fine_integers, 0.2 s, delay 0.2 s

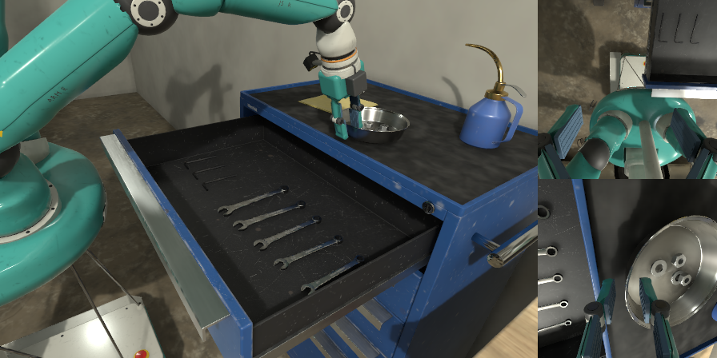R 671 -355 178, 36 0 -93, 93 -1 36, 28. L 371 93 390, 0 0 -100, 0 -100 0, 96. Camera 171 -805 431, 48 71 -51, 84 -55 3
67084,-35472,17791,20297,20160,3813,2815,37052,9289,38951,31396,10,-8,9600

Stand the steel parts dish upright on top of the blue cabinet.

66317,-35459,19983,20292,20163,3811,3099,37064,9288,38956,31395,9,1,9600
